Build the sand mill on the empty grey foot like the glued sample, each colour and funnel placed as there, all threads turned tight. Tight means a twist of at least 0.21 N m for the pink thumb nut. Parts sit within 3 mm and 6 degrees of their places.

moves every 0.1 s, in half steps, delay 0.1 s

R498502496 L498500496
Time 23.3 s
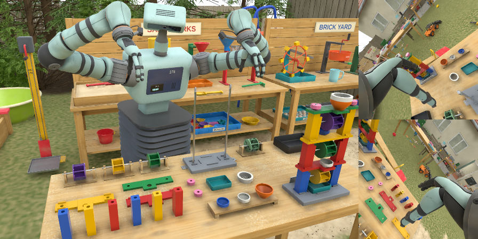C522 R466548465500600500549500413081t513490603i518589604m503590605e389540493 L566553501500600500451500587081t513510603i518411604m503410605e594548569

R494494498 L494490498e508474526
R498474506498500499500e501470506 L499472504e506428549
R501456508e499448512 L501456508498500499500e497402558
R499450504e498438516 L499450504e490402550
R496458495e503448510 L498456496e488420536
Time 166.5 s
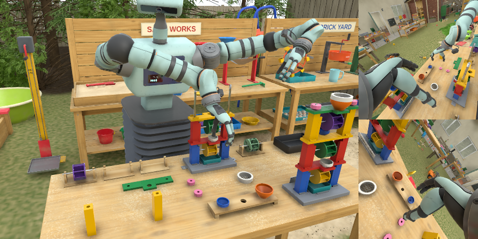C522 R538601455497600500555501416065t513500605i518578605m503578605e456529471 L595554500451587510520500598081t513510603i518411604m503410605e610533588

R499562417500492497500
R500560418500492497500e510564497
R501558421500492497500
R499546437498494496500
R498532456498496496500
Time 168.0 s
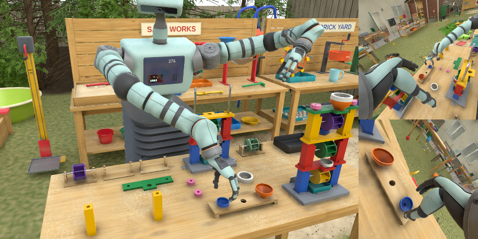C522 R538632428500600500563500422057t513504605i518572605m503573605e458558471 L595554500451587510520500598081t513510603i518411604m503410605e610533588

R496538502t500506500i500495500m500498500
R496520502t500501500i500499500m500499500
Rt500506500i500497500m500497500
Rt499500500i500502500m500501500
R498496503t500499500m500501500
Rt500498500
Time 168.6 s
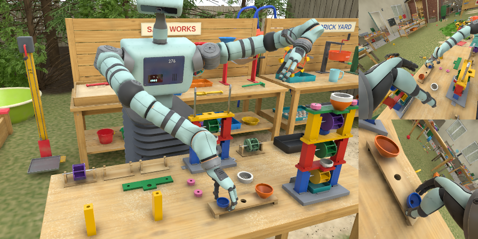C522 R538640428500600500563500422049t513508605i518570605m504571605e461566474 L595554500451587510520500598081t513510603i518411604m503410605e610533588

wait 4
R495494504
hold
hold
hold
Rt500504500i500495500m500495500
hold
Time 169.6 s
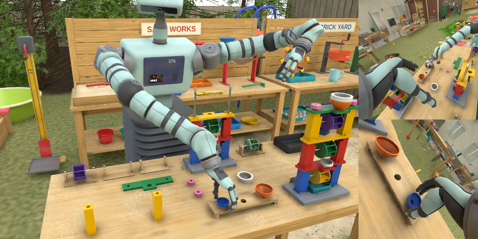C522 R538640428500600500563500422052t513507605i518571605m503572605e461565474 L595554500451587510520500598081t513510603i518411604m503410605e610533588

Rt500504500i500495500m500495500
Rt500504500i500495500m500495500
Rt500504500i500495500m500495500
Rt500504500i500495500m500495500
Rt500504500i500495500m500495500
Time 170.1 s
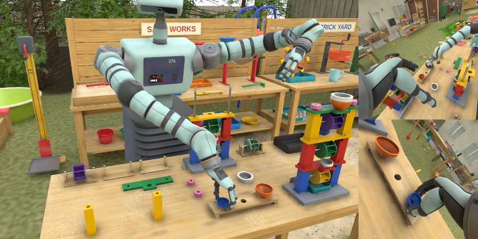C522 R538640428500600500563500422037t513513605i518563605m504563605e461565474 L595554500451587510520500598081t513510603i518411604m503410605e610533588

Rt500499500i500501500m500495500
Rt500503500i500499500m500500499
Rt500510498i500496499m500499499
Rt501515497i500492498m500498499
Rt500510499i500494499
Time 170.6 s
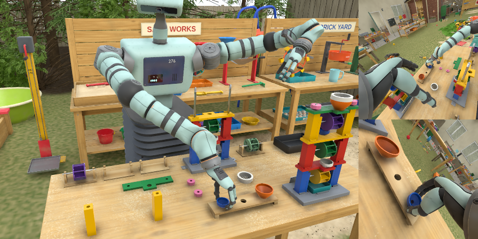C522 R538640428500600500563500422034t513515605i518561605m503562605e461565474 L595554500451587510520500598081t513510603i518411604m503410605e610533588

R498480503t500509499i500493499m500495499
R498452503t500510499e495466489
R497428515e486444482
R497412538500498500500t501512498i499493499e477432481
R496408556500496500500t501513497e475428484
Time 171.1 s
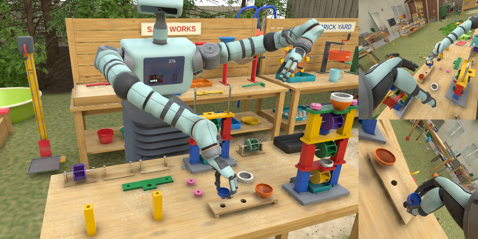C522 R538629430500600500563500422034t513515605i518560605m503561605e458558471 L595554500451587510520500598081t513510603i518411604m503410605e610534588

R496412569501496498500t501514497i499492498
R499416576503494500500i500491498m500495499
R500418577502494501500
R498418578502494501500
R498418578
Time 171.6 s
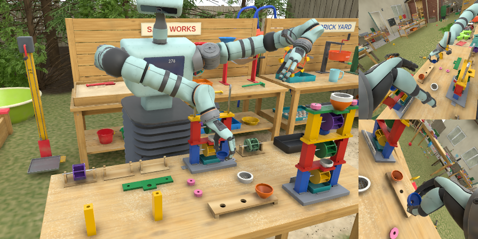C522 R538606449501600500566499425033t513515604i518560605m503561605e452538468 L595554500451587510520500598081t513510603i518411604m503410605e610533588

R498420580500494500500e504436515
R496424584500494500500
R494432590502494501500
R493442594502494501500
R491454600502494501500
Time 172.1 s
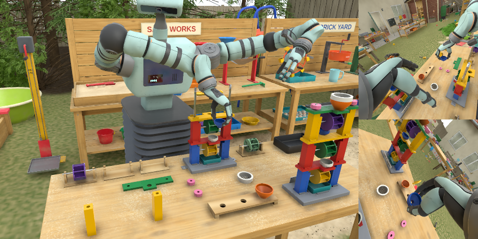C522 R538587472501600500570499429033t513515604i518560605m503561605e451521472 L595554500451587510520500598081t513510603i518411604m503410605e610534588

R486468607503494500500
R483484607503494500500
R481498607502494501500
R482512589
R487524558500496500500
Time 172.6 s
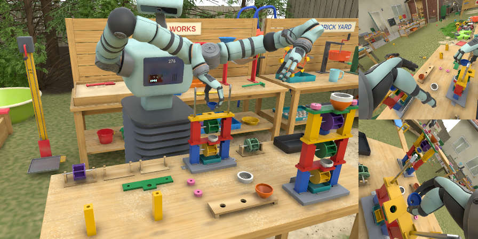C522 R534582500501600500574500433033t513515604i518560605m503561605e456510480 L595554500451587510520500598081t513510603i518411604m503410605e610534588

R492524531
R495512511
hold
hold
hold
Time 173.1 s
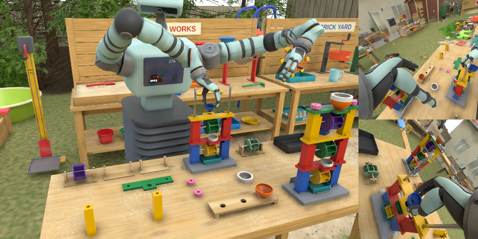C522 R533587506501600500575500434033t513515604i518560605m503561605e460510482 L595554500451587510520500598081t513510603i518411604m503410605e610534588

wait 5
R497498500
hold
hold
hold
R498504503
R498508506
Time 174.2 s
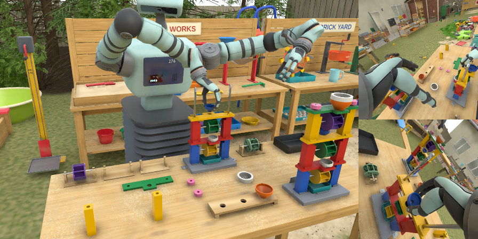C522 R533587506501600500575500434033t513515604i518560605m503561605e460510482 L595554500451587510520500598081t513510603i518411604m503410605e610534588

R496506505
R496502502
R497502500
R498504499
R498508499
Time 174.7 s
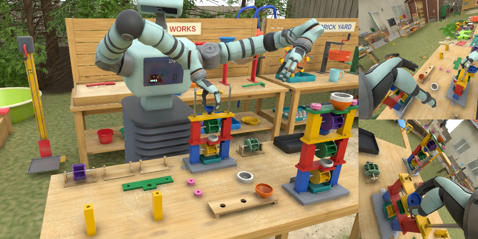C522 R533589506501600500575500434033t513515604i518560605m503561605e461511481 L595554500451587510520500598081t513510603i518411604m503410605e610534588

R497510500
R498506503
hold
R497498500
hold
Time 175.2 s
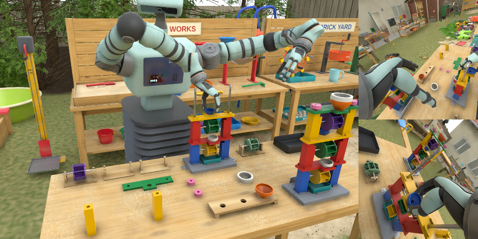C522 R533591506501600500575500434033t513515604i518560605m503561605e462513481 L595554500451587510520500598081t513510603i518411604m503410605e610534588

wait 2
Re497530483
R498498503e495558469
Re492574464
Ri499491498m501494498e492582467
R497498500e495576476
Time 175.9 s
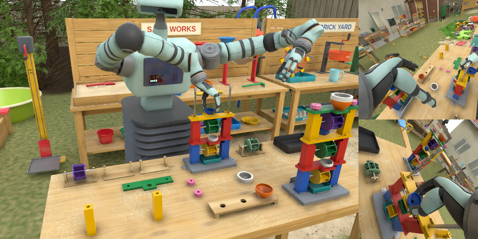C522 R533591506501600500575500434033t513515604i518560605m503561605e461523476 L595555500451587510520500598081t513510603i518411604m503410605e610534588

R496498502500500500500e498544489
Re500514497
hold
hold
Rt501511498i499493498m500496499
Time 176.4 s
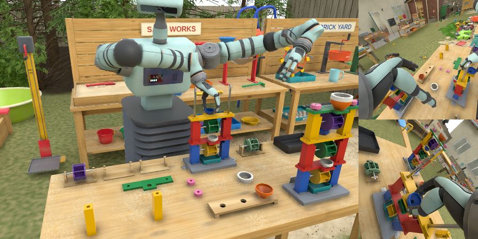C522 R533591506500600500575500434033t513515604i518560605m504561605e460532473 L595554500451587510520500598081t513510603i518411604m503410605e610533588

R497496500t500504500i500497500m500498500
R499494502t500499500i500501500m500501500
R499494502t500499500i500501500
R497494500t500499500i500502500m500502500
R497494500t500498500i500502500m500503500
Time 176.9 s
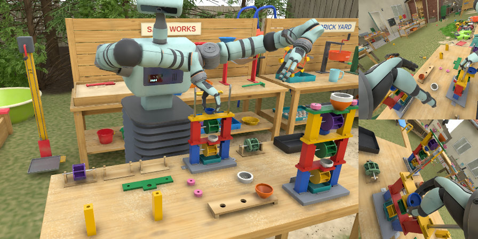C522 R533591506500600500575500434037t513513605i518562605m504562605e460532473 L595554500451587510520500598081t513510603i518411604m503410605e610533588

R497492500t500495500i500506500m500506500
R497488500i500507500m500507500
R497470500t500497500m500505500
R499448494t500499500i500503500
R507432470499500502500
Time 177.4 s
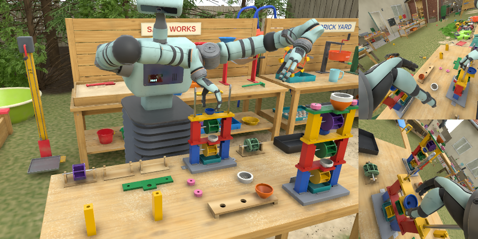C522 R533584505500600500575500434049t513508605i518569605m504570605e459528473 L595554500451587510520500598081t513510603i518411604m503410605e610533588

R511426444499498502500
R504440421496492502500e455506480
R491464404495486504500
R472494403491478506500
R455518410488472506500
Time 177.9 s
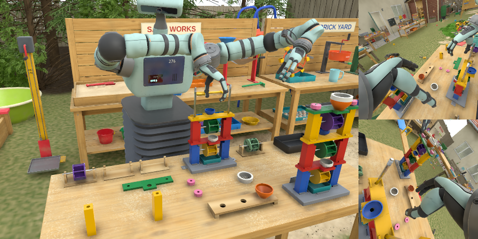C522 R534572486497600497580500440049t513508605i518570605m504570605e449527470 L595554500451587510520500598081t513510603i518411604m503410605e610534588

R444538421488468506500
R439550431485466507500
R437554434484466505500
R435558437485466507500
R435560437484466505500
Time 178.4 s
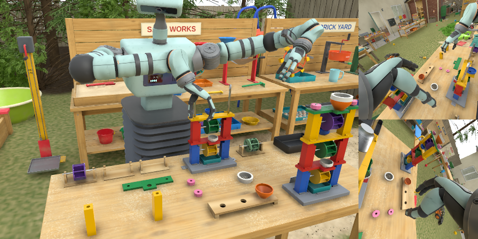C522 R518585464495598483595499467049t513508605i518570605m504570605e428543464 L595554500451587510520500598081t513510603i518411604m503410605e610534588

R436558438485466504500
R433558439485466504500
R433558439484466501500
R435558437483466500500
R435558437483466500500
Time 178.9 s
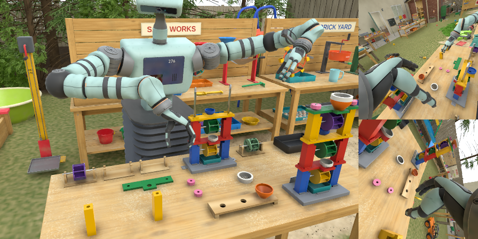C522 R500602446500595468600500499049t513508605i518570605m504570605e406556467 L595554500451587510520500598081t513510603i518411604m503410605e610534588

R433558439484466498500
R435556440484468498500
R448544452487474498500
R463530466491482498500
R480514483494490501500
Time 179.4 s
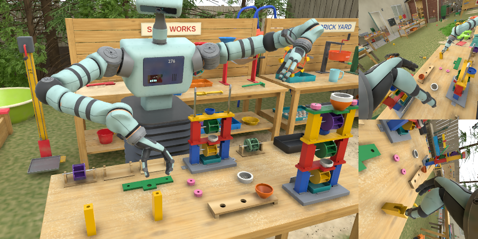C522 R485617430513590458596499527049t513508605i518570605m504570605e394564472 L594554500451587510520500598081t513510603i518411604m503410605e610534588

R494502498497496500500
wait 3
R499498502
hold
hold
R500498503
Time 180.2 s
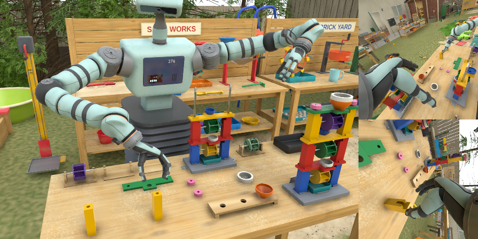C522 R484618428514589457595500530049t513508605i518570605m504570605e393565473 L594554500451587510520500598081t513510603i518411604m503410605e610534588

hold
hold
hold
R500514493t500505500i500495500m500495500
R503530485500498500500
R506538482t500505500i500495500m500495500
